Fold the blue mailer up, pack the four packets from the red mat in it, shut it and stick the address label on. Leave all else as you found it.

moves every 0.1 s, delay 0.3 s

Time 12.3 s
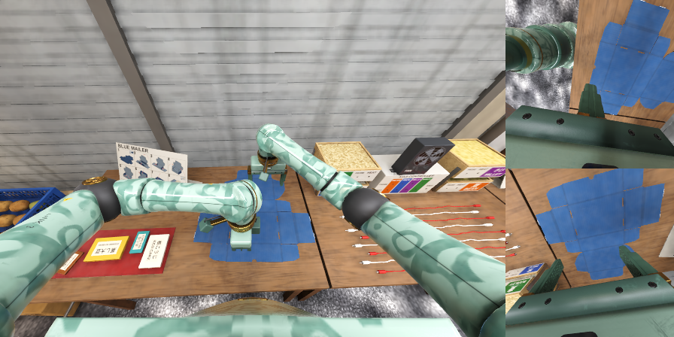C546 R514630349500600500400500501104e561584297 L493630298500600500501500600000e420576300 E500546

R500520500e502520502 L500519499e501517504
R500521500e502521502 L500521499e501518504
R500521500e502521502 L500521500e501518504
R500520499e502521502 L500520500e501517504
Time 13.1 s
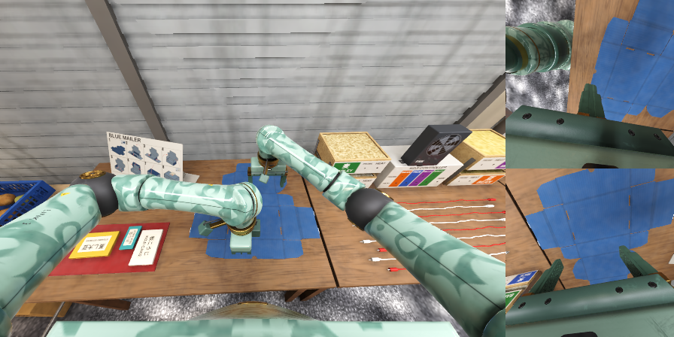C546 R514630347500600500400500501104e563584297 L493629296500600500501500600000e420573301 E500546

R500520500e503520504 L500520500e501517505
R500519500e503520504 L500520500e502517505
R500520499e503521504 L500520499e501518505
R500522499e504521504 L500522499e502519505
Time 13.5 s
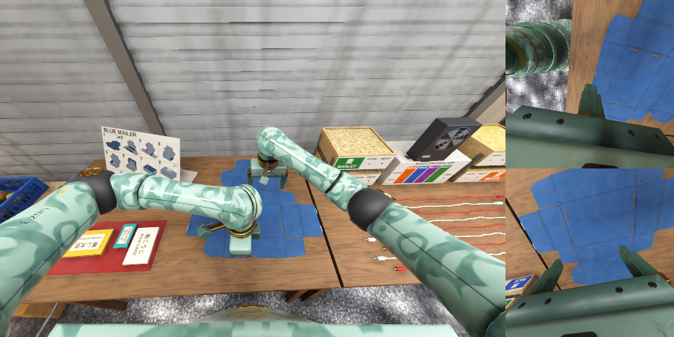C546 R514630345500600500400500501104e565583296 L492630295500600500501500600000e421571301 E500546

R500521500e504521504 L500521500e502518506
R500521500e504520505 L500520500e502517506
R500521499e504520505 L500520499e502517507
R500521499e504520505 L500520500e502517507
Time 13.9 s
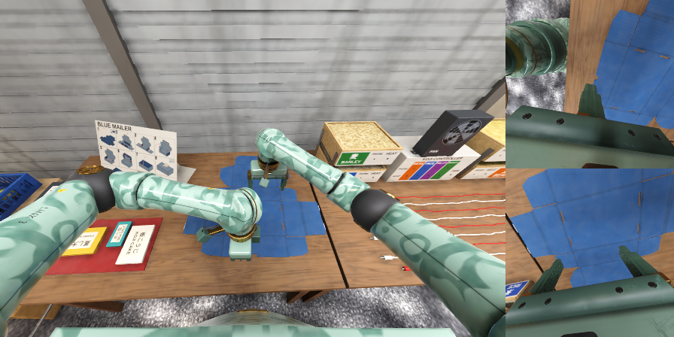C546 R514630343500600500400500501104e566583296 L492630293500600500501500600000e421570302 E500546

R501520500e504520505 L500521500e502517507
R501520500e505519506 L500521499e502516507
R500520500e505518506 L500520499e503516508
R500519499e505517507 L500518499e503514509
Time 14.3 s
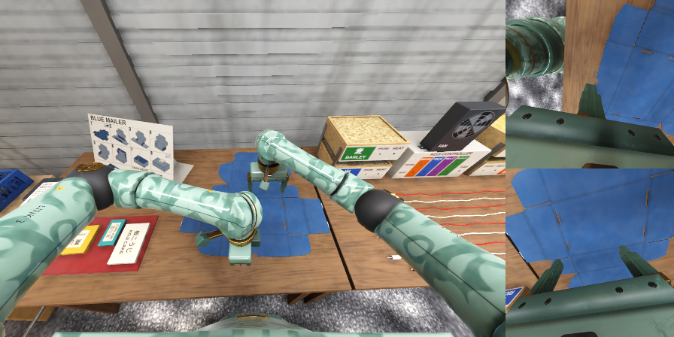C546 R514630341500600500400500501104e568583296 L492629290501600500501500600000e421568302 E500546

R500515499e506515508 L500515500e503512509
R500511500e506512508 L500512500e503509509
R500509499e504506506 L500509499e503504507
R500505499e504501504 L499505499500500501500e503499504
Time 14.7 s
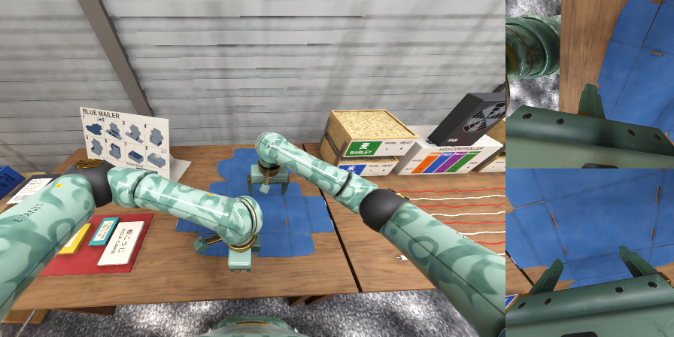C546 R514629338500600500400500501104e571581296 L493628287501600500501500600000e422565302 E500546

Re502498502 Le502497502
hold
hold
hold
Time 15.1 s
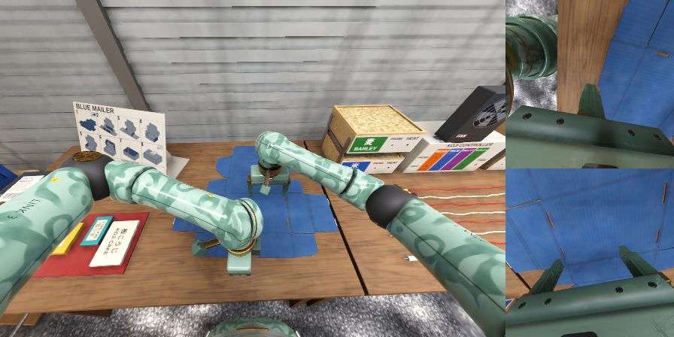C546 R514627336500600500400500501104e572577296 L492627285500600500501500600000e424561303 E500546

R500523500 L504524501
R500543500 L506545502500500499500
R501539500 L504540500
R500520500 L501521500
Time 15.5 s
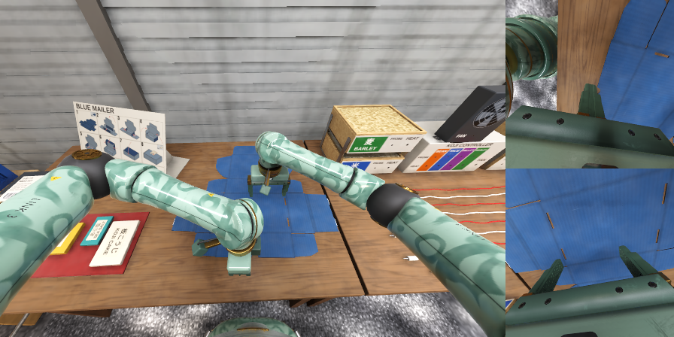C546 R514628336500600500400500501104e572579295 L493628286500600500501500600000e424563302 E500546

R500511499 L500512499
R500508499 L500509499
R500505500 L500505500
L500505500
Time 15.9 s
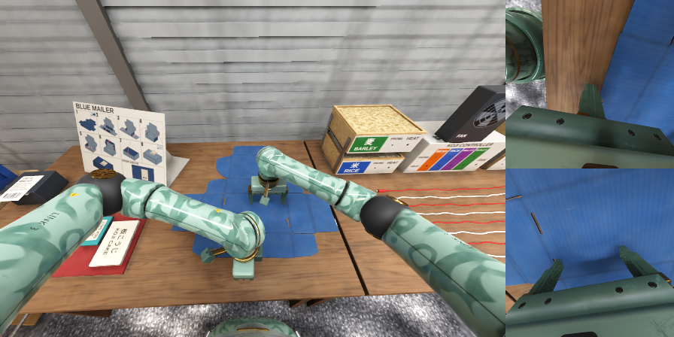C546 R514641336500600500400500501104e570585292 L494642286500600500501500600000e425572299 E500546

hold
hold
hold
hold
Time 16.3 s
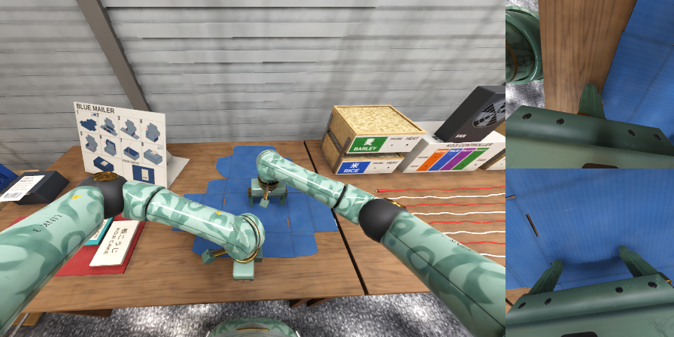C546 R514643336500600500400500501104e569585292 L494643286500600500501500600000e425572299 E500546

R501499500
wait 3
R500502500
R500503500
R500503500
hold
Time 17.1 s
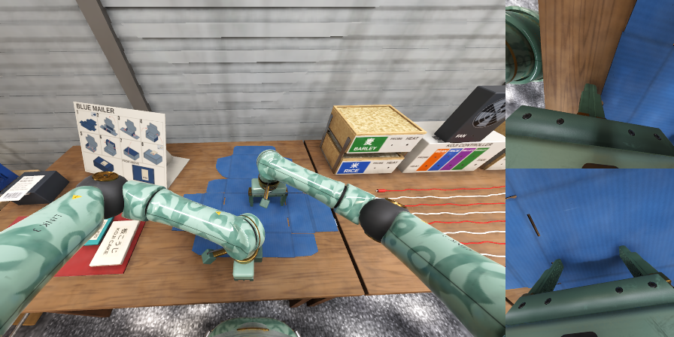C546 R514643336500600500400500501104e570585292 L494643286500600500501500600000e425572299 E500546

hold
R500503501
R500504501500500500500
R500505500
hold
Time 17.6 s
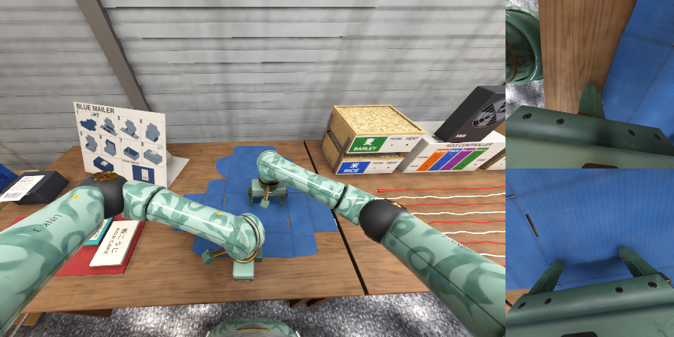C546 R514644336500600500400500501104e570585292 L494643286500600500501500600000e425572300 E500546

hold
R500508500 L497503507
R500510500 L495501513
R500511500 L495501514
hold
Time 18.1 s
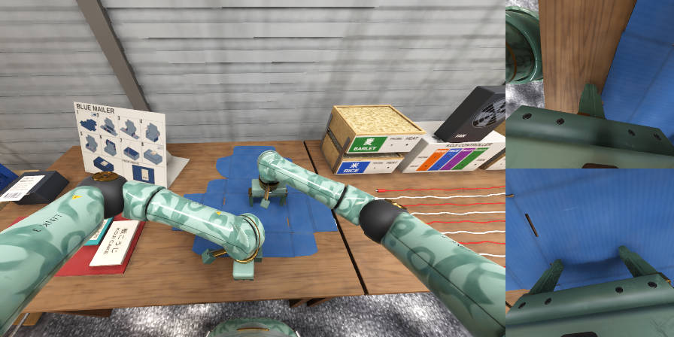C546 R514644337499600500400499500104e570586292 L494643286500600500501500600000e424572300 E500546

hold
hold
L499503503
hold
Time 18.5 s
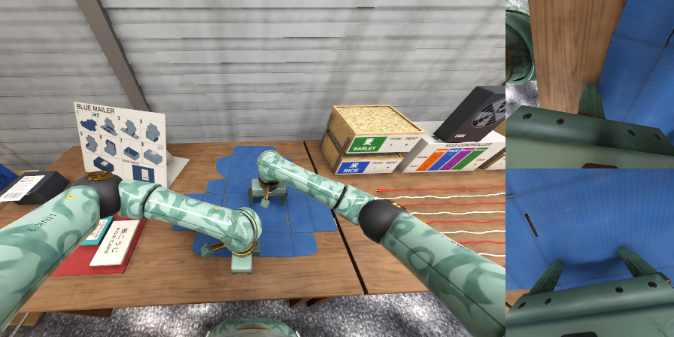C546 R514644337499600500400499500104e569586292 L493643290501600500501500600000e423571300 E500546

L499500504
L498495505
L499490505
L499486506
L500485507
L500487506
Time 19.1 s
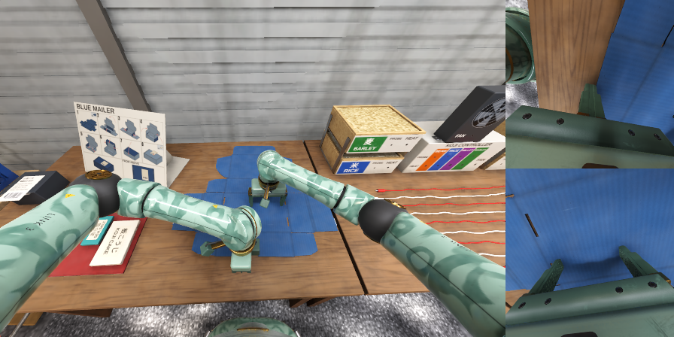C546 R514644337499600500400499501104e569586292 L492641290500600499501501600000e422570300 E500546

R501511499 L501499502
L501512497
L500518493
L500515495
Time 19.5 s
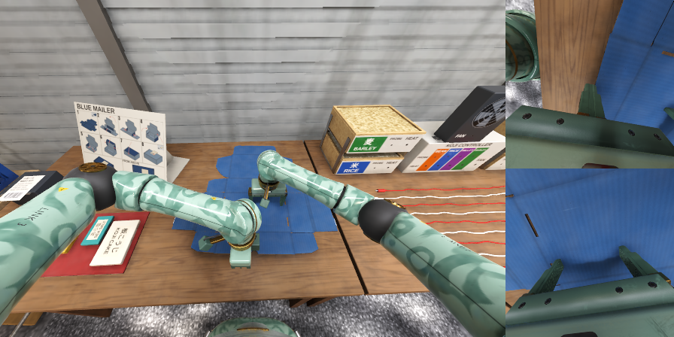C546 R514644337499600500400499501104e569586292 L492637291500600500501500600000e422567301 E500546

L500509500
L500503505
L500498506
L499493507
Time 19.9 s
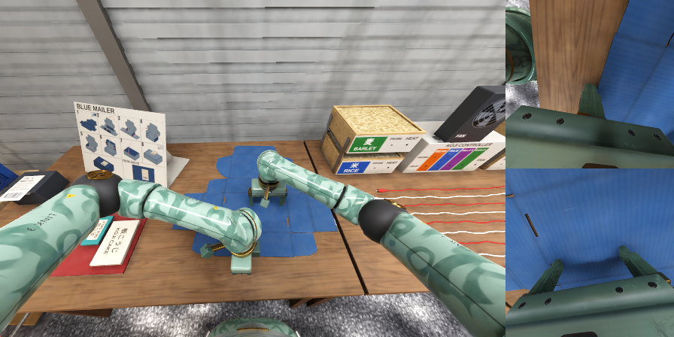C546 R514644337499600500400499501104e569586292 L493643289500600500501500600000e423571300 E500546

L500486504
L500481507
L500479511
L500480512
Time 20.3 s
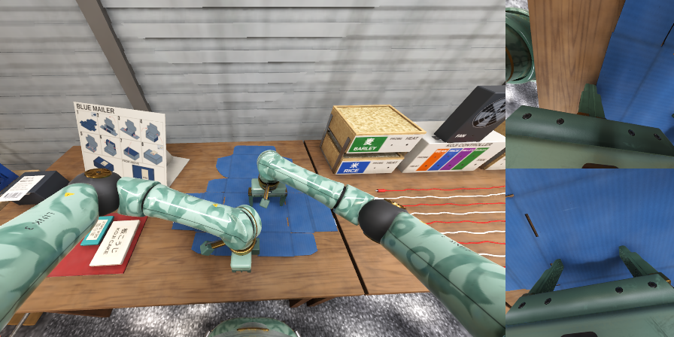C546 R514644337499600500400499501104e569586292 L492640291500600500501500600000e423569301 E500546

L500490501
L500504489
L500522488
L500531495e501525491
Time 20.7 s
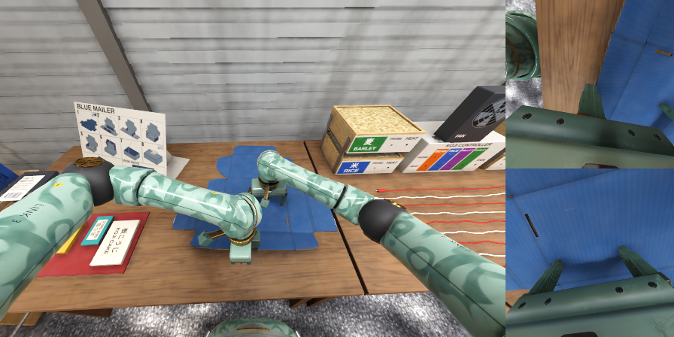C546 R514644337499600500400499501104e569586292 L492633292500600500501500600000e422564302 E500546

L500522499e500519493
L500508501
hold
hold
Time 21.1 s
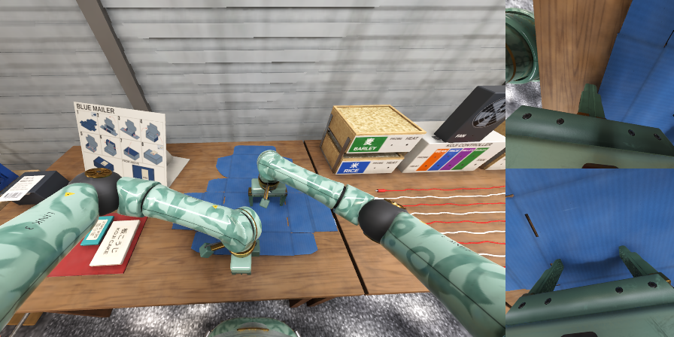C546 R514644337499600500400499501104e569585292 L492643289500600500501500600000e423571300 E500546

L499501505
L498500508
L498494510
L499486508
L500480508
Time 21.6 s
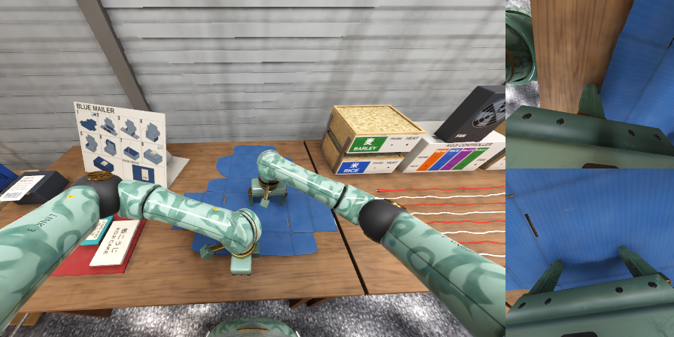C546 R514644337499600500400499501104e569586292 L492643289500600500501500600000e422571300 E500546

L500479512
L500479516
L499480519
L493483523
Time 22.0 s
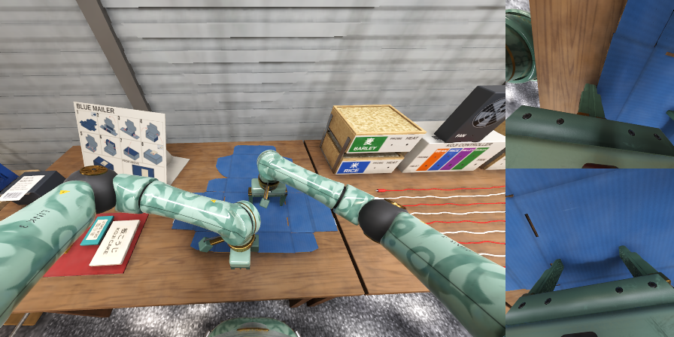C546 R514644337499600500400499501104e569586292 L492637292500600499501501600000e422566302 E500546

L486487526
L479493531
L475500534
L473505535
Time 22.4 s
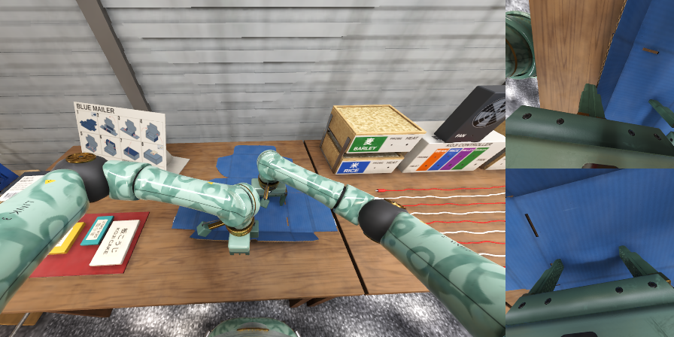C546 R514644337499600501400499501104e569585292 L490629299501600499501501600000e418560302 E500546

L476507533
L485510530
L494512526
L498504516
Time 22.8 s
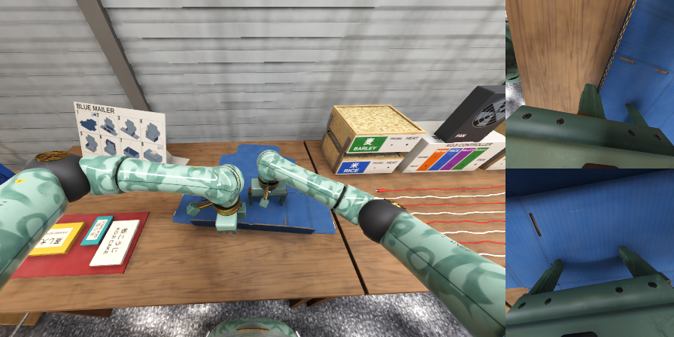C546 R514644337499600500400499502104e569586292 L481629312501600499501501600000e410560300 E500546

L499494502
L498489482
L498490463501498500500
L496494453500492500500
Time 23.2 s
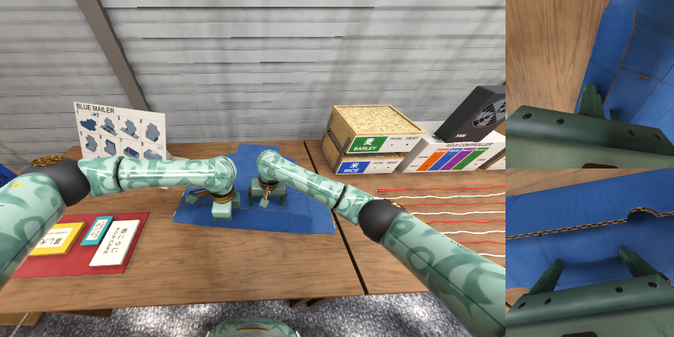C546 R514644337499600500400499502103e569585292 L478631319501600499501501600000e410560300 E500546

L491497454500486500500
L475500467499482501500
L459503483499481500500e460500476
L455503498499481500500e458500472
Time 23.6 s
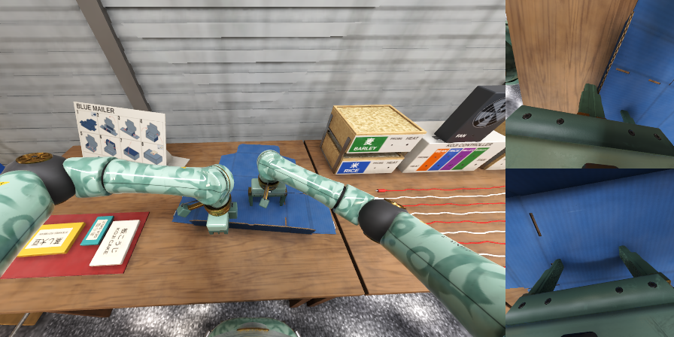C546 R514644337499600500400499502103e569586292 L477628303501600500493500600000e405558298 E500546

L461502505499482500500
L477502506500489501500
L492501503500496501500
hold
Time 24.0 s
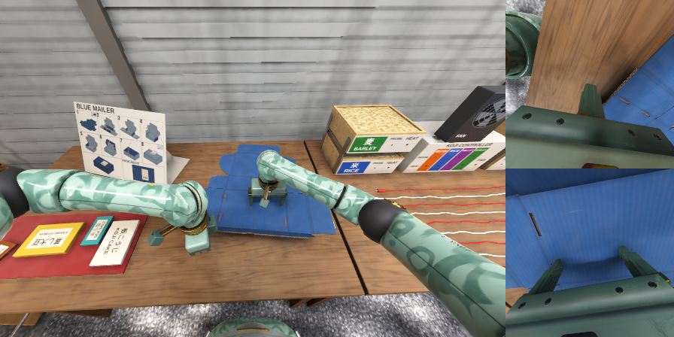C546 R514644337499600500400499502103e570586292 L461628298501600500466500594000e389557288 E500546

hold
hold
hold
L501501501
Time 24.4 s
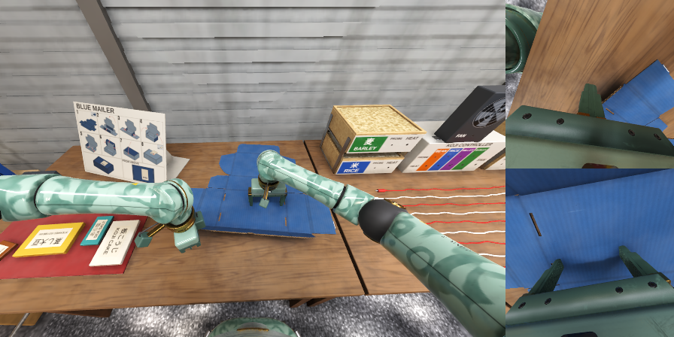C546 R514644337499600500400499502103e569586292 L457629299500600500460500592000e388557286 E500546

hold
L501500501
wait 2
L493500515500493500500
L488501530500485500500
L489501536500482500500
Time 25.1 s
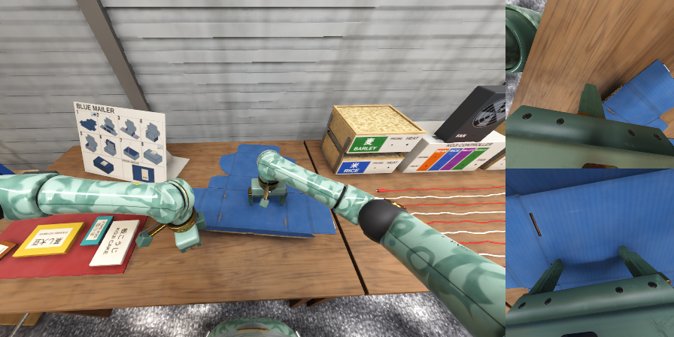C546 R514644337499600500400499502103e569586292 L457629299500600500460500592000e388557287 E500546

L494500535500482500500
L502500535500482500500
L510500534500482500500
L518500529500482500500
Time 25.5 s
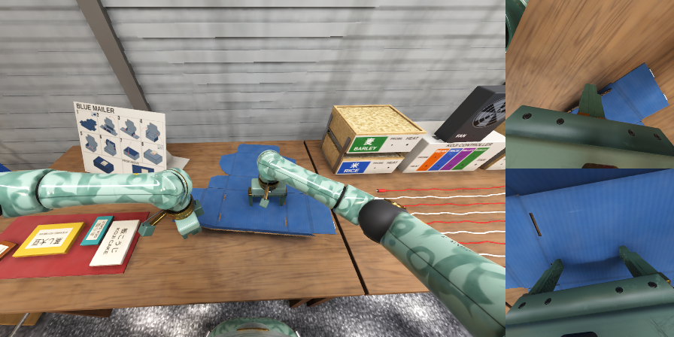C546 R514644337499600500400499502103e569586292 L453629310500600500442500582000e388556287 E500546

L522501522501482500500
L525501515501482500500
L528501509500482500500
L530500498500482500500
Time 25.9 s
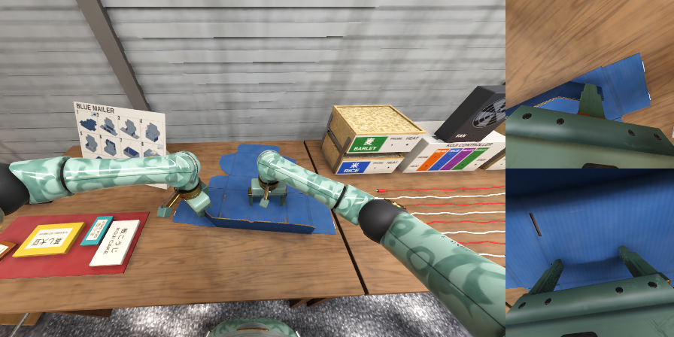C546 R514644337499600500400499502103e569585292 L458629323500600500422501563000e397556294 E500546

L529500488500482500500
L526504485500482500500
L524508485500482500500
L520511481500482500500
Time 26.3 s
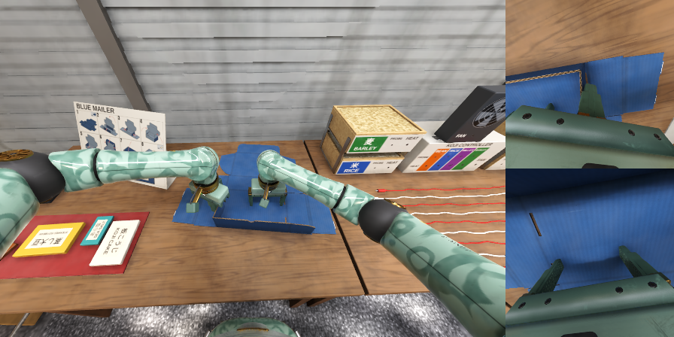C546 R514644337499600500400499502103e569585292 L470629324500600500408500540000e406555299 E500546

L515511482500483500500
L504503504500489500500
L494493527
L487487541
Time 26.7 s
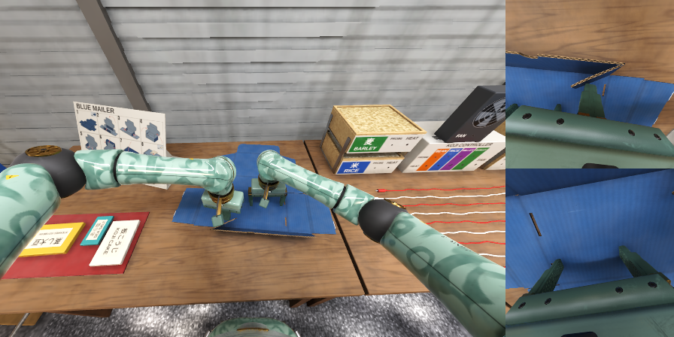C546 R514644337499600500400499502103e569586292 L479632317500600500401500514000e413557301 E500546

L485486544
L483486545
L481487545
L474492544
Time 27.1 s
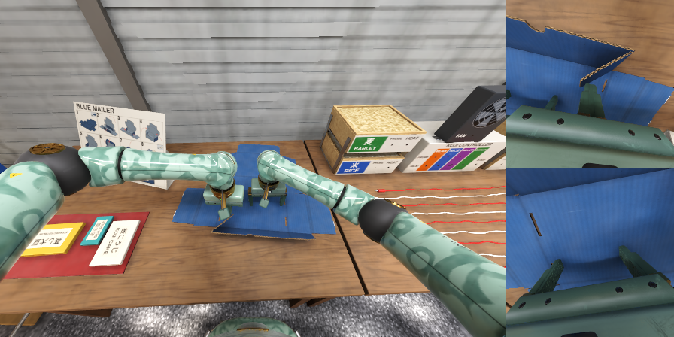C546 R514644337499600500400499502103e569586292 L477629328500600500400500508000e413555302 E500546

L469497541
L465500539
L465503538501500500500
L466510537
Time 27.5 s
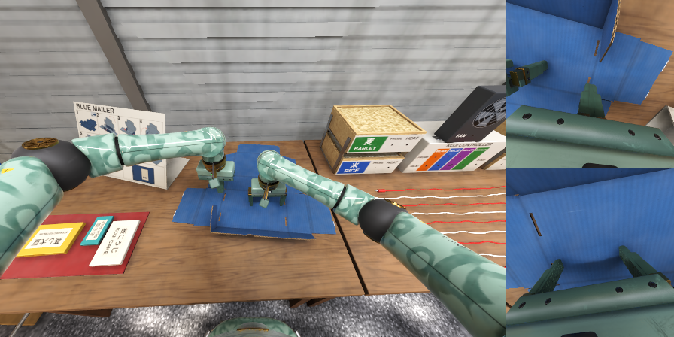C546 R514644337499600500400499502103e569585292 L467625346500600500400500508000e413554302 E500546

L469520534
L477534527
L486542518
L494537509
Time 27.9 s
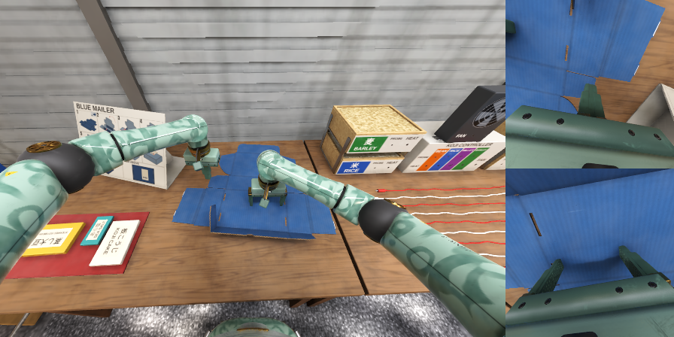C546 R514644337499600500400499502103e569585292 L452627362501600500400501508000e417557303 E500546

L499525503
L501512501
L501506501
hold
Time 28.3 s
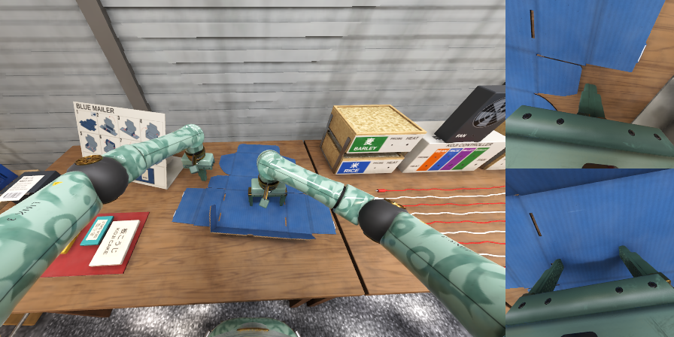C546 R514644337499600500400499502103e569585292 L447642368500600499400500508000e427565303 E500546

hold
L509504500
L516502499
L517501499
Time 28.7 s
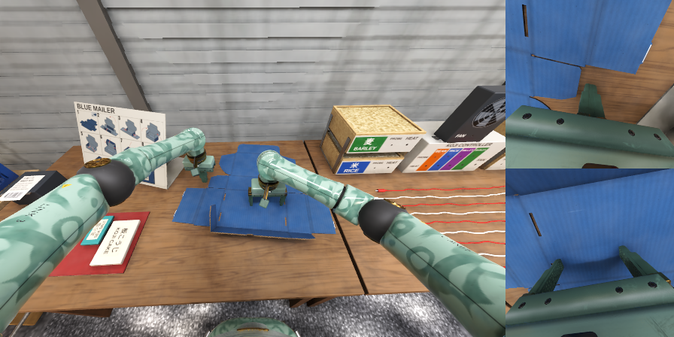C546 R514644337499600501400499502103e569586292 L447642369500600500400500508000e428566303 E500546

hold
hold
L505503500
L504504500
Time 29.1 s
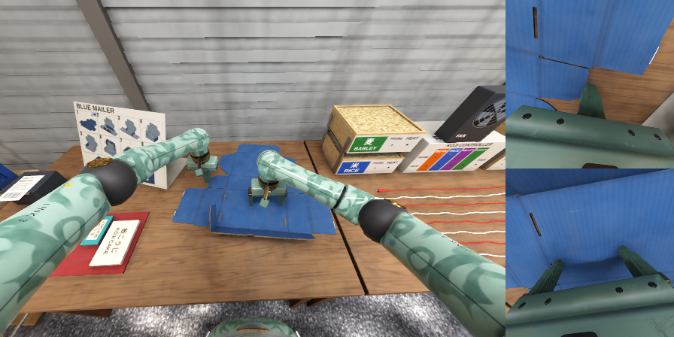C546 R514644337499600500400499502103e570586292 L450642368499600500400499508000e429565303 E500546

L505501500
L506496500
L507489500
L508484500
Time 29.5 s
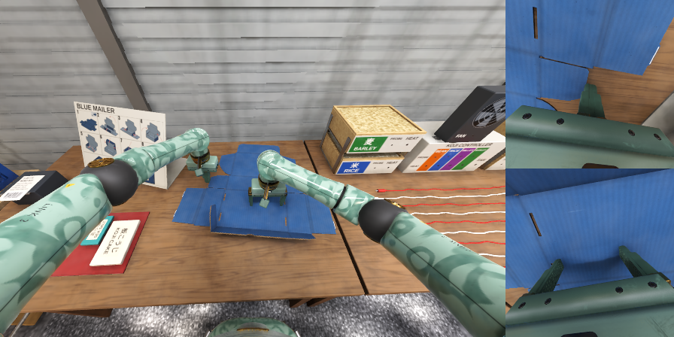C546 R514644337499600500400499502103e570586292 L450642368499600500400499508000e429566303 E500546

L510483499
L512483499e494488502
L514483499e497488503
L513486499e498491502
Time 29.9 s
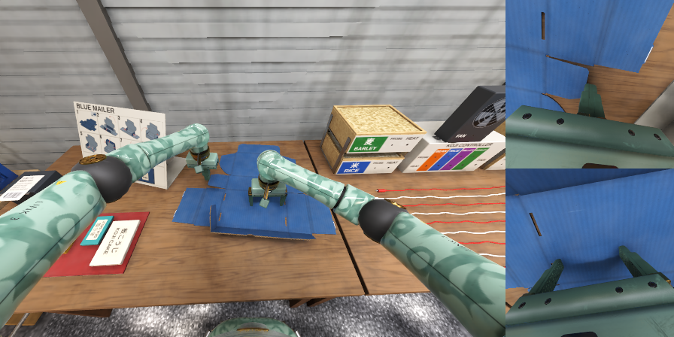C546 R514644337499600500400499502103e570586292 L451636368499600500400499508000e426563303 E500546

L500497500e495498499
L486512501
L486528502
L496536501
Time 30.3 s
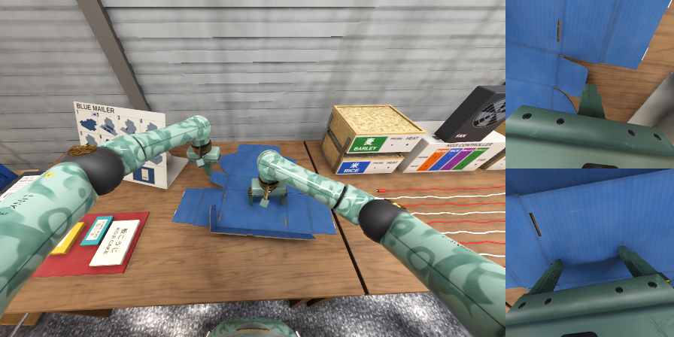C546 R514644337499600500400499502103e569586292 L453631368499600500400499508000e425559304 E500546

L504526500
L506508500
L506495501
L507487500
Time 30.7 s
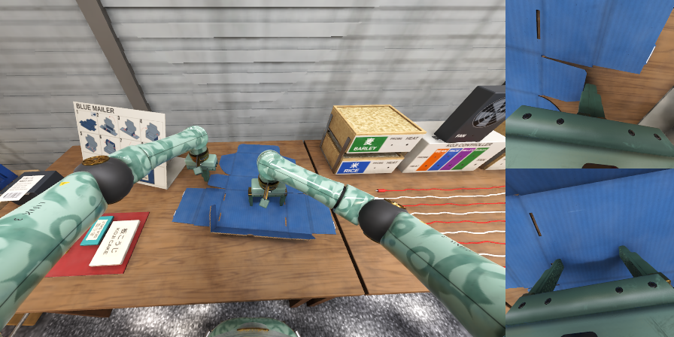C546 R514644337499600500400499502103e569585292 L450642368500600500400500508000e429565303 E500546

L509482500
L511481500
L515481500
L517481499
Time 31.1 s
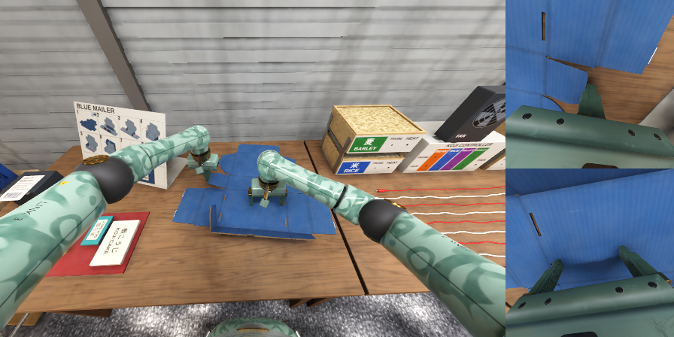C546 R514644337499600500400499502103e570586292 L452638368500600500400500508000e427563303 E500546

L520484499
L522487499
L526492499
L531499499
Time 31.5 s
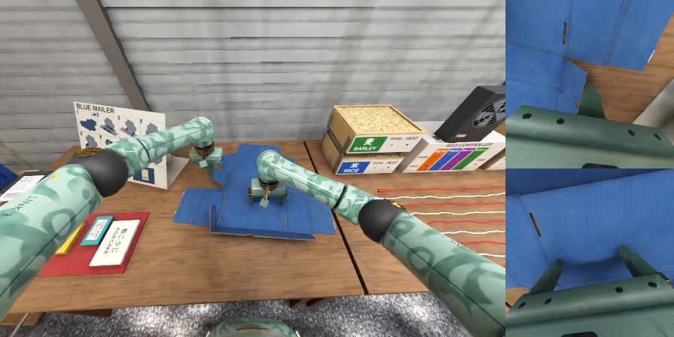C546 R514644337499600500400499502103e569586292 L459630367500600500400500508000e427559304 E500546

L538507498
L542514497
L537525498
L528531499
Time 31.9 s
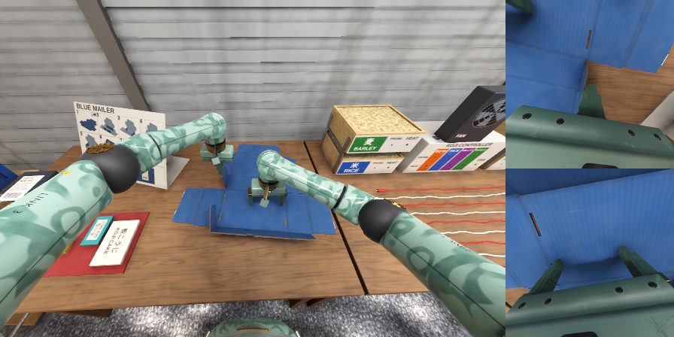C546 R514644337499600500400499502103e569586292 L471629367500600500400500508000e436559305 E500546

L510509500
L494478501e473486507
L471465503e449478510
L456469501
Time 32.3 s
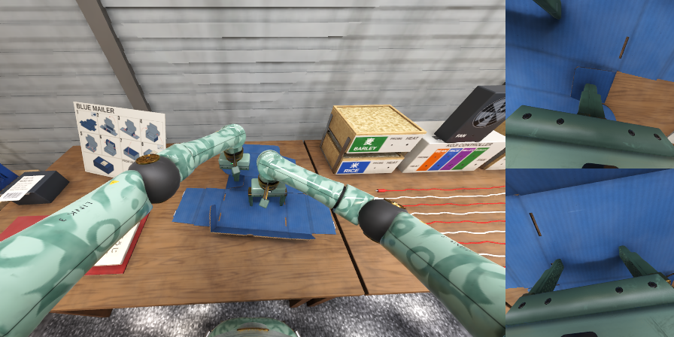C546 R514644337499600500400499502103e569585292 L483637365500600500400500508000e452563303 E500546

L448474498
L446480493
L445489486
L447500478
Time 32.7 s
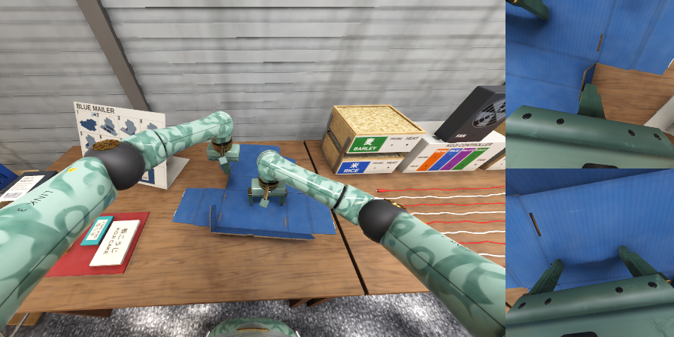C546 R514644337499600500400499502103e569586292 L468624366500600501400500508000e429556306 E500546

L448508473
L450513470
L452517470
L456521471e462503472
